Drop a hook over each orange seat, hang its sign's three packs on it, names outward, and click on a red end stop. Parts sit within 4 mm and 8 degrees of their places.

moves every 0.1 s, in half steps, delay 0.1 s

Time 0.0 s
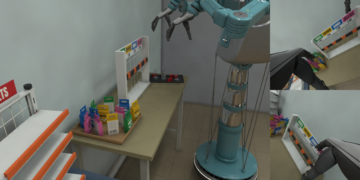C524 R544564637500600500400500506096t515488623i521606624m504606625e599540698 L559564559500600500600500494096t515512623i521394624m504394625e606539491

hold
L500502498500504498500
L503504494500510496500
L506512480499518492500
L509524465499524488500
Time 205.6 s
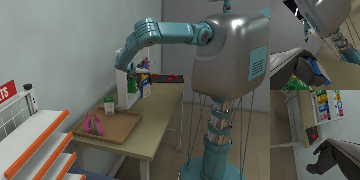C524 R654640693494585552400497494024t515520624i515574626m506543574e726548647 L512627548516597516424522440054t515488625i524419625m506419626e512543481

L538506521509536511500
L536506523511536511500
L536504525511536509500
L534504525509536509500
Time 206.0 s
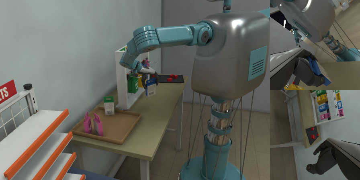C524 R654640693494585552400497494024t515520624i515574626m506543574e726548647 L521629553513597519409519464054t515488625i524419625m506419626e511550482

L532506527509536511500
L530506529509536511500
L529506533509536511500
L527504534509536511500
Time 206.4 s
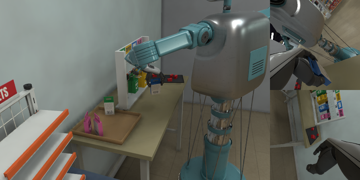C524 R654640693494585552400497494024t515520624i515574626m506543574e726548647 L527630559511597523401514491054t515488625i524419625m506419626e511566483

L525504534507538511500
L525506534507538511500
L523506538507536511500
L519504540505536510500
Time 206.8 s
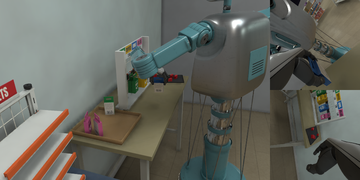C524 R654640693494585552400497494024t515520624i515574626m506543574e726548647 L533631566510596525402505519054t515488625i524419625m506419626e510582493

L516504542505536510500
L516504544505536510500
L516504546505538510500
L514502547503538510500e493512580
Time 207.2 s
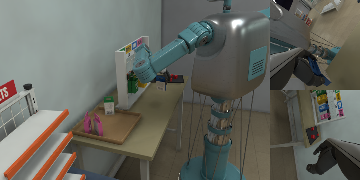C524 R654640693494585552400497494024t515520624i515574626m506543574e726548647 L537632575510596527410497544054t515488625i524419625m506419626e510592507

L512502549501536512500e487492581
L508502551501536512500i501503500m499503499e485482581
L506504551501538512500e485478581
L505502553501538510500e489472581
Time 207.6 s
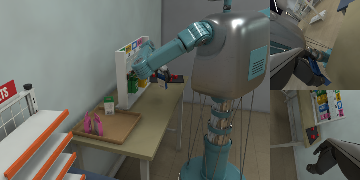C524 R654640693494585552400497494024t515520624i515574626m506543574e726548648 L539632585509596525427489567054t515488625i524419625m506419626e508592524

L503500552499536512500e493466584
L501500554497536512500e499460584
L499502554497536512500e505458585
L499500556497536514500e509454585
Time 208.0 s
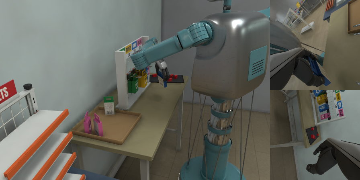C524 R654640693494585552400497494024t515520624i515574626m506543574e726548647 L540633596507597522449485585054t515488625i525419626m506419625e506585542

L497500554495536514500e515452584
L495500554493536513500e523450582
L491500553493536513500e529448581
L492500549493532513500e532452573
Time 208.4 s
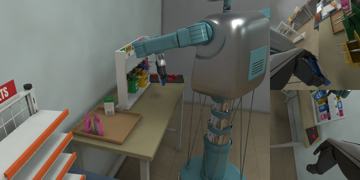C524 R654640693494585552400497494024t515520624i515574626m506543574e726548647 L539633608503599516475485596054t515488625i525419626m506419625e510575560

L493498532495520510500e522470544
Le509488515
hold
hold
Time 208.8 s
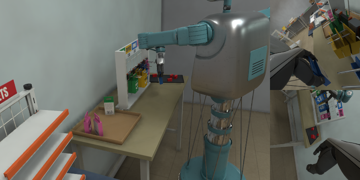C524 R654640693494585552400497494024t515520624i515574626m506543574e726548647 L537633615499599512491488599054t515488625i525419626m506419625e514568571

L496500520497514506500e518482528
L491500539491528511500e541464556
L486498547489534515500e554464567
L482500543488534517500
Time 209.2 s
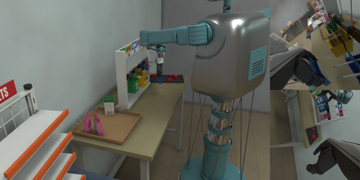C524 R654640693494585552400497494024t515520624i515574626m506543574e726548647 L536633618496599510501490600054t515488625i525419626m506419625e518565576

L479500534488532517500
L480500526486530517500
L484500521489524513500
L489500513493518509500
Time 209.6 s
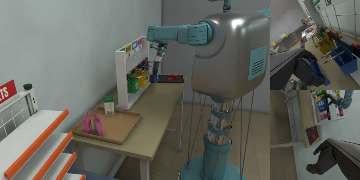C524 R654640693494585552400497494024t515520624i515574626m506543574e726548648 L531633625486599502525502597054t515488625i525419626m506419625e529563586

L493500507497510506500
hold
hold
hold
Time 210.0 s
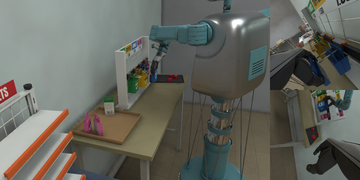C524 R654640693494585552400497494024t515520624i515574626m506543574e726548647 L530633627481598500533506594054t515488625i525419626m506419625e532563588

L488500503500502502500
L475500506502502502500
L473500508
L475500508
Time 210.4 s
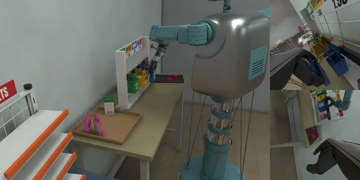C524 R654640693494585552400497494024t515520624i515574626m506543574e726548647 L527633628480598501534506594054t515488625i525419626m506419625e532563588

L477500508
L479502508
L481502506i499503500m501502500
L484502505
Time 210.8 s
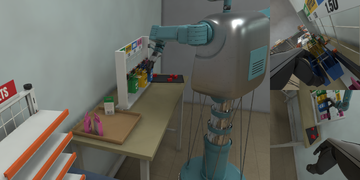C524 R654640693494585552400497494024t515520624i515574626m506543574e726548648 L522634630481598501534506594054t515488625i525419626m506419625e532563588

L490502503
hold
hold
hold
Lt500497500i500501500m500501500
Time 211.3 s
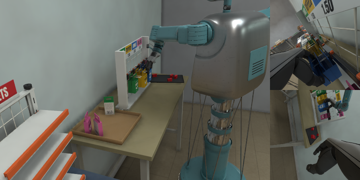C524 R654640693494585552400497494024t515520624i515574626m506543574e726548648 L520634630480598501534506594055t515488625i524419626m506419626e533564588

Lt501500500i500501500m500501500
Lt500501500i500499500m500499500
Lt500502500i500498500m500498500
Lt500502500i500497500m500497500
Lt500503500i500497500m500497500
Lt500505500i500494500m500494500
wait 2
